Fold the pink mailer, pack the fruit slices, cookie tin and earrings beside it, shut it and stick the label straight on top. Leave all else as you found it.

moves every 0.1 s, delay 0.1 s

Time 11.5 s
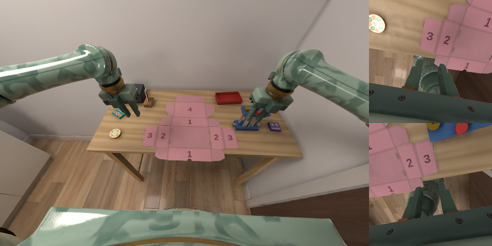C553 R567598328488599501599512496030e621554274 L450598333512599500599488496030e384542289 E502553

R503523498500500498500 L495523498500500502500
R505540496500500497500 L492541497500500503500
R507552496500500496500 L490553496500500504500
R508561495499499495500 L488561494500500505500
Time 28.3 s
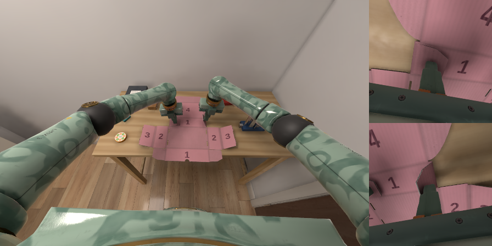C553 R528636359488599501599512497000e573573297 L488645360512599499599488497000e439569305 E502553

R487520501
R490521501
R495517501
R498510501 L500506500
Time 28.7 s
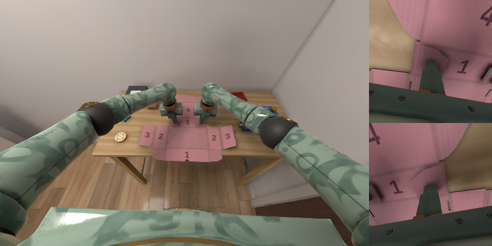C553 R522644359488599501599512497000e565575297 L488645360512599499599488497000e439569305 E502553

R501500501 L500500500
R503493501 L498493500
R509483501 L491483500
R516475499 L484475499
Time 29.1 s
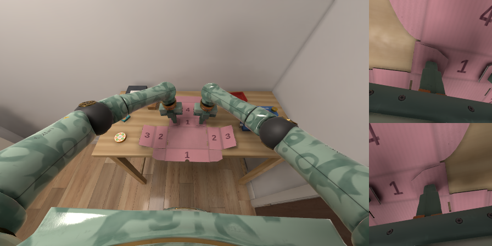C553 R523642358488599501599512497000e565575296 L488644359512599499599488497000e438568304 E502553

R522477498 L479477499
R525484499 L475484499
R530486499 L470486500
R531484498e529491497 L468483499
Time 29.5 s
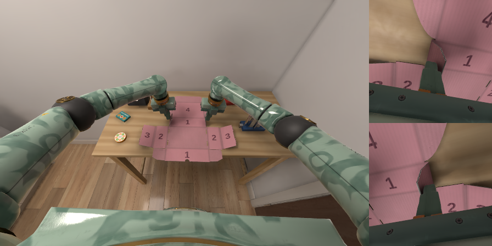C553 R532634358488599501599512497000e575573296 L478635359512599500599488497000e427564305 E502553

R524479491e529490496 L475478493e470486496
R514477486 L486477486e473485496
R506483489 L494484489
R502494495499500500500
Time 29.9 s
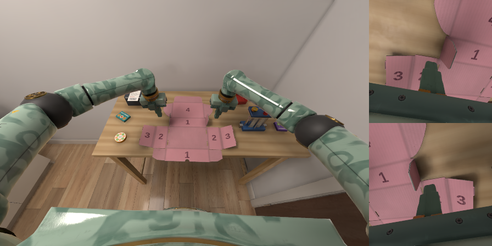C553 R541626355488599501599512497000e587570294 L469627356512599500599488497000e414560304 E502553

hold
L500500500
hold
hold
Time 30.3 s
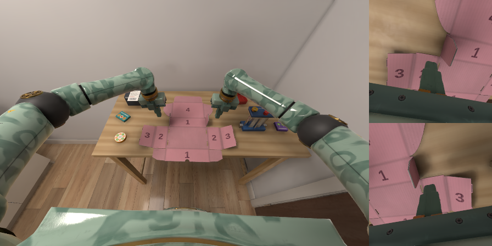C553 R541625354488599500599512497000e588569294 L469626356512599500599488497000e413559303 E502553

hold
L501500499
hold
hold
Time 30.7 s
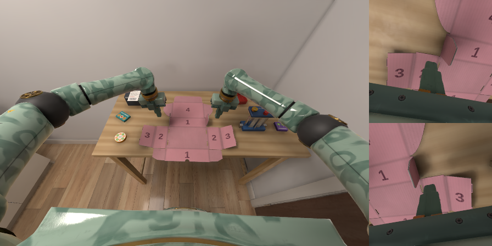C553 R541625354488599500599512497000e588569294 L469626356512599500599488497000e413559303 E502553

hold
R497499491502500499500 L504500498500507500540
R494498480504500498500 L508500497501515501540
R490498465507501497500 L514501495502525501536
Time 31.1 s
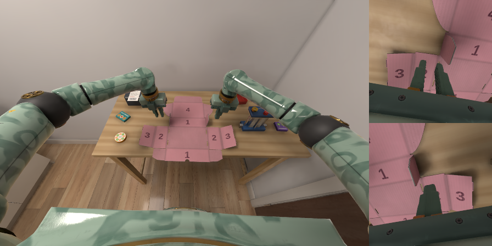C553 R540625352489599502599511497000e589570293 L470627355512599499599488490033e413559303 E502553

R486497453510501495500 L519501494503533502500
R484498445511500494500 L522502493503538502500
R483498444511500494500 L521501493503539503500
R478501445510500493500 L521502493502539503500
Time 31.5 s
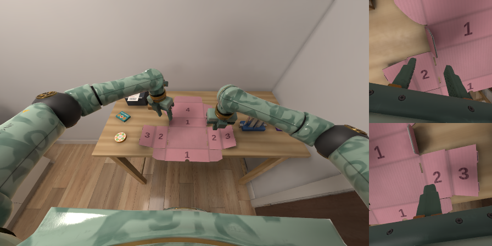C553 R534624333497599516600504498000e598572288 L478627353509600498583492445054e419560305 E502553

R474505449510500493500 L521502494502539503500
R468510452509500492500 L522502494503540502500
R465513454507500491500e458518510 L521502495503539502500
R463515458507500491500 L521505495503537502500
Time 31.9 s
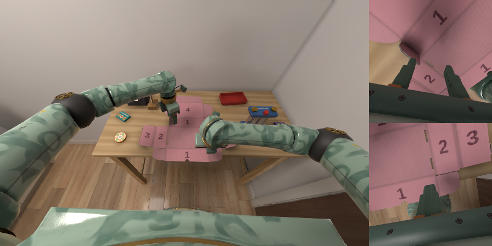C553 R523627312507595530600493497000e593576288 L487628351503600498541497409054e427562306 E502553

R463517463507500492500 L518511495502533502500
R466521474508501493500 L513525496502524502500
R469525487509503495500 L507537498501514501500
R471529498510504497500 L503539499501506500500
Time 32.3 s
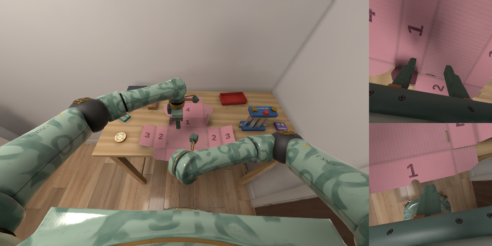C553 R509636299518590540598482495000e572583291 L494635349500600500500500400054e436566306 E502553

R473530504510505498500 L501533500
R478529508509504498500 L500522500
R483526509507503499500 L500513500
R491519509504502500500 L500508500
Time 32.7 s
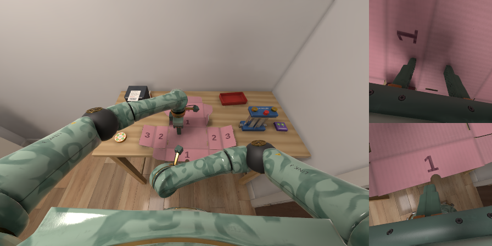C553 R498648301525583550597479486000e556590286 L494647349500600500497500400054e441572303 E502553

R498512508502501500500
R501506506
hold
hold
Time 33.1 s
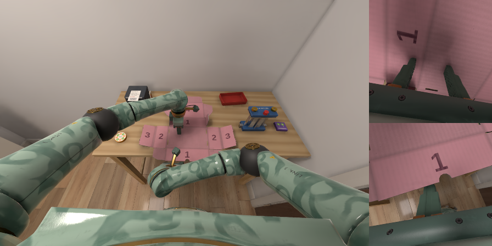C553 R497652303526581553596479484000e552591285 L494647349500600500497500400054e441573303 E502553

hold
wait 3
R501500501
hold
hold
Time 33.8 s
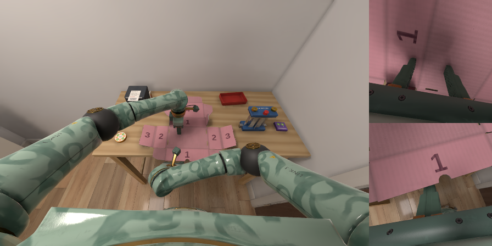C553 R497652303526581552597479484000e552591285 L494647349500600500497500400054e441573303 E502553

hold
R501498501
R503496501
R503493502
R501490503
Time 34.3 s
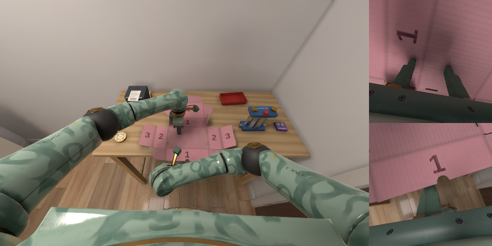C553 R498651303526581552597480484000e553591285 L494647349500600500497500400054e441573303 E502553

R500488503
R500485505e502494506
R500483508e502492508
R500482512
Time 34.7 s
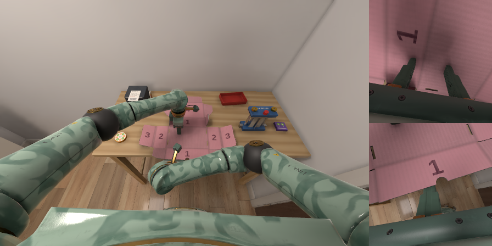C553 R498646304526582552597480484000e554590287 L494647349500600500497500400054e441572304 E502553

R501481516
R501481521
R501484524
R501487525
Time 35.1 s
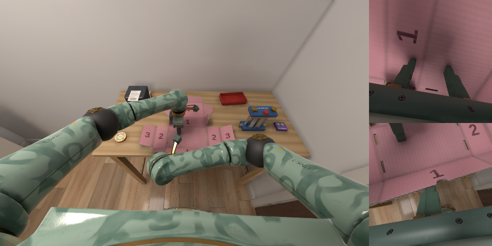C553 R498638310526582552597480484000e555586290 L494646350500600500497500400054e441572304 E502553

R501492527
R501496528
R501501527
R501506525
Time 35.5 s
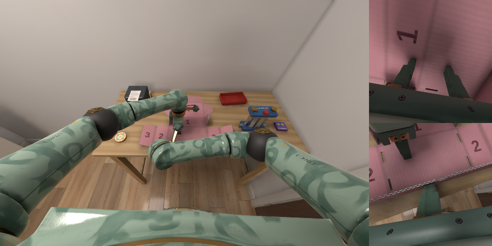C553 R498636319526582552597479484000e555583292 L494646350500600500497500400054e441572303 E502553

R502510521
R501511517
R501510511
hold
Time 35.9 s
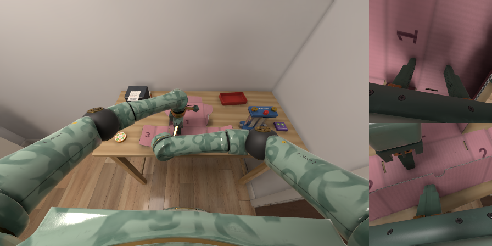C553 R498639326526581552597480484000e555582293 L494646349500600500497500400054e441572303 E502553

R501500500
R501495495
R500491486e502499500
R500490479e502501499
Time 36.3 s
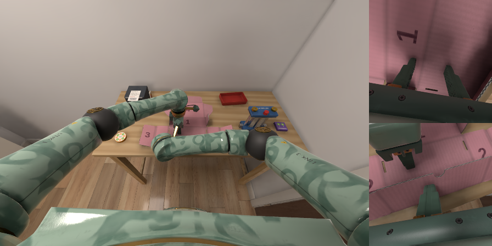C553 R498638325526581552597480484000e555582293 L494646349500600500497500400054e441572303 E502553

R500494475e501504497
R500498475
R501497479499498500500
R504494483497494499510
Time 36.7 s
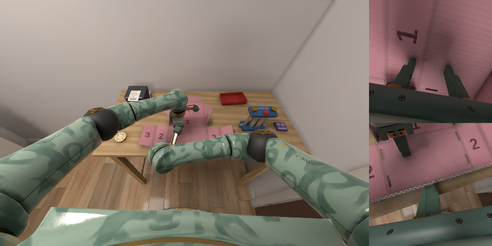C553 R498636314525581553597480485000e556583292 L494647349500600500497500400054e441572303 E502553

R513492487494486497508
R521492490491478496500
R528493494487471495500
R531494498486467494500
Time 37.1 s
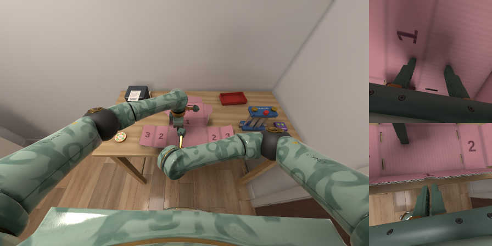C553 R503633309518584551597476504006e564582293 L494647349500600500497500400054e441572303 E502553

R532495500485466494500
R533495500485466494500
R533494499485466494500
R534494498485465494500
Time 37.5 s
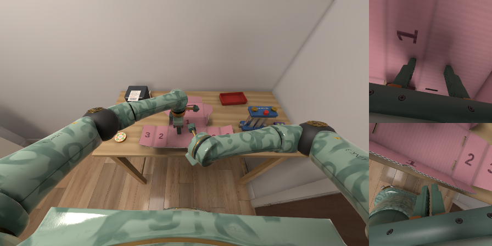C553 R516630308504593538581475553006e586575293 L494647349500600500497500400054e441572303 E502553

R534494498485465494500
R534495498485465494500
R533494498485466495500
R533494499486467495500
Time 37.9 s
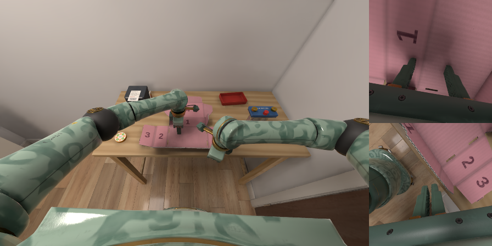C553 R530627307497598518543485589006e602566288 L494647349500600500497500400054e441572303 E502553

R526495499489474496500
R518497499492482497500
R509499500496491498500
R504500501
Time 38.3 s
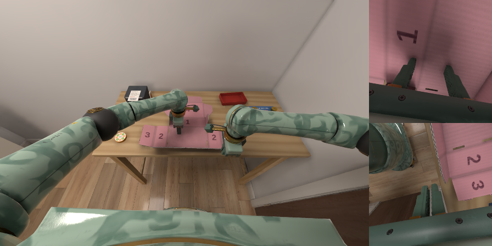C553 R541625306499600501506499600006e610561285 L494647349500600500497500400054e441572303 E502553

R501500501500499499500
hold
hold
R499507501500500500503
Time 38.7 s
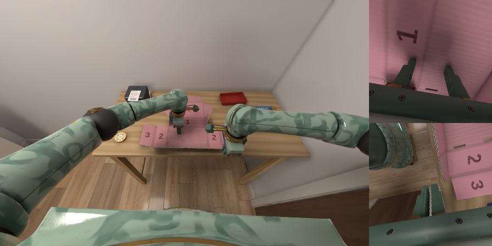C553 R542625306500600500502500600006e610560285 L494647349500600500497500400054e441572303 E502553

R498514502
R498522502
R498526502
R498524502
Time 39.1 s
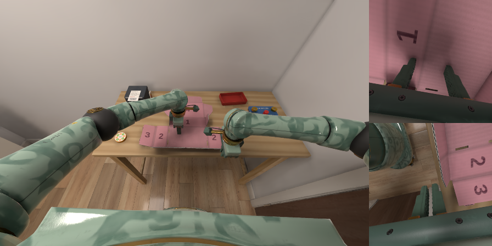C553 R541632307500600500502500600008e609563284 L494647349500600500497500400054e441572303 E502553

R499516503500500500520
R500508511
R499502519500500500517
R498500522
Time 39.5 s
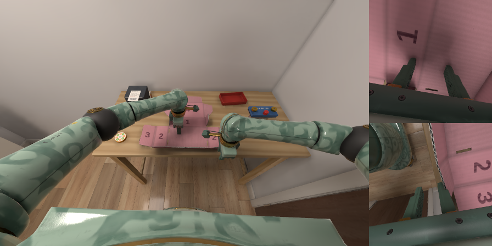C553 R541637310500600500502500600042e606567284 L494647350500600500497500400054e441572303 E502553

R497501519500500500515
R493500517
R487500517501500500510
R479500514
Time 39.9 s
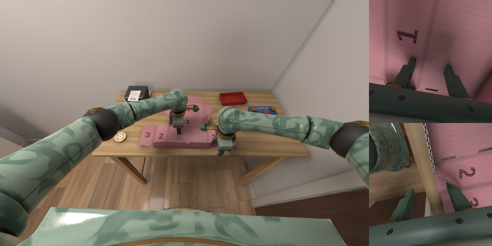C553 R538637317500600500502500600069e603567287 L494647350500600500497500400054e441572303 E502553

R473500510500500500476
R473500509
R476500510500500500460
R480500507501500501483
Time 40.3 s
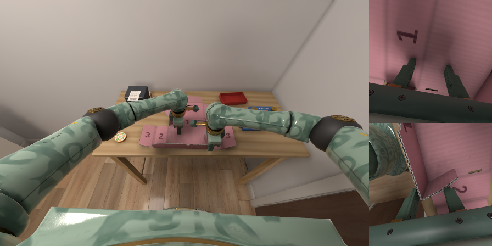C553 R528638322501600500502500600032e594568292 L494647349500600500497500400054e441572303 E502553

R481500503501500501487
R484500499
R486500498500500500493
R492500498
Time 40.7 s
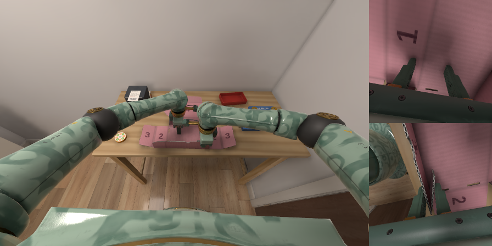C553 R521638322500600500503500600011e587569295 L494647350500600500497500400054e441572303 E502553

R494500498
hold
R499499500500500501523
R500493499
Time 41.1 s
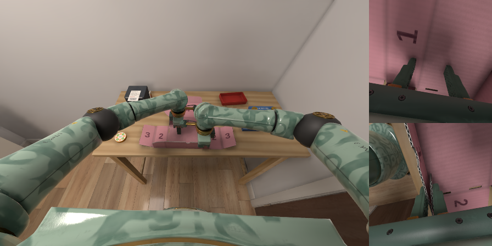C553 R519637321500600500503500600010e585569296 L494647350500600500497500400054e441572303 E502553

R501484497500500500524
R504473496
R506467498500501500497 L499506499
R506476503500506500500 L499498499
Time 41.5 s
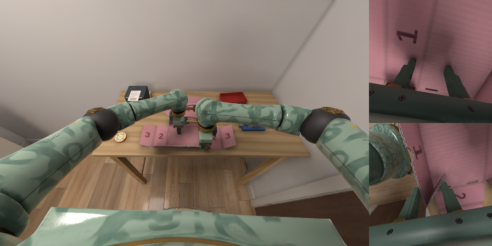C553 R520631320500600500503500600039e587566297 L494647349500600500497500400054e441572303 E502553

R505490508500512500500 L499486498
R505498514500522500500 L499467499500498500500e486482508
R506499519500531500500 L498454499500496500482
R508499523500535500500 L495459499499488500500
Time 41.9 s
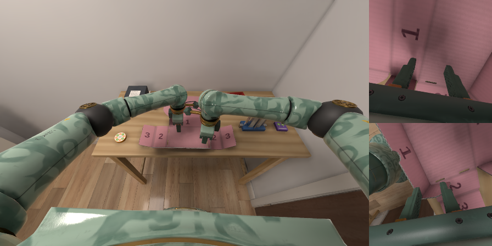C553 R522625322500600500520500598036e589561297 L494640349500600500498500400054e438569304 E502553

R508500524500536500500 L493472499499480501500
R509500524500537500500 L490484500498472501500
R509499523501537500500 L488492500498467501500
R509499524501537500500 L487495500498464501500
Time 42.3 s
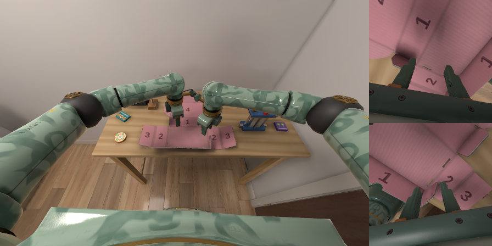C553 R525625332500600500566500575036e588558298 L491628349499600499524499403054e433562307 E502553

R508499523501536500500 L488496500499465501500
R508499523500536500500 L487496501499465502500
R508500525501535500500 L487496500498464502500
R507502530502529500500 L488496500498464501500
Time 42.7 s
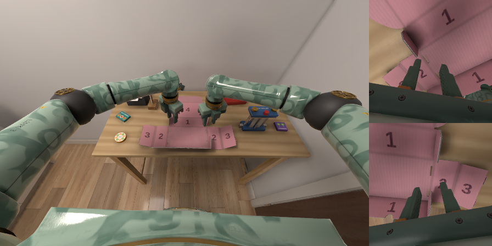C553 R529624344500600500597500524036e586556300 L485626349498600497573499432036e429560307 E502553

R506504534503521500500 L488496500498465501500
R504505532503512500500 L488496500499466501500
R502505525502505500500 L489496500499468501500
R500503514 L492497500499474501500
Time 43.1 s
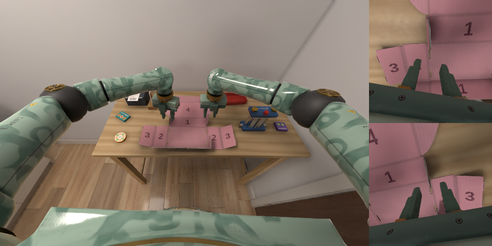C553 R532626356500600502600500498036e579556302 L481625349499600494595499470036e425557307 E502553

R500501505 L494498500499483501500
L497499499499491500500
L499499499500497500500
hold
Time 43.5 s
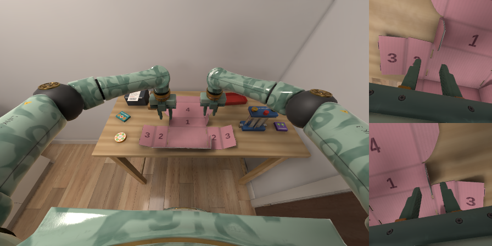C553 R532627360500600503600500497036e576557302 L478624350500600493600500497036e423556307 E502553

hold
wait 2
R499499499501500500500
hold
hold
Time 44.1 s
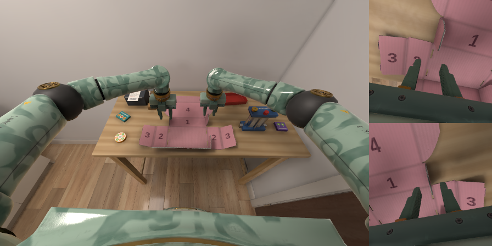C553 R531627359500600504600500497036e576557302 L478624350500600493600500497036e423555307 E502553

hold
R500504499
R500510499
R499517499
R499521500
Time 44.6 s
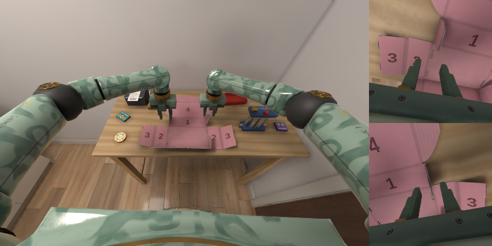C553 R532629359500600504600500497036e576558302 L478624350500600493600500497036e423555307 E502553

R499518500
R500513500500500500464
R501506500
R500502499
